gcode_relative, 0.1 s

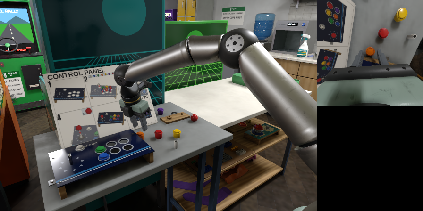R 646 153 64, 8 -25 -97, -95 -32 0, 41. Base. Camera -17 490 456, 78 -50 -38, -54 -84 -1

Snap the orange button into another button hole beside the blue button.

G91 G1 X0.0 Y-0.1 Z-6.1
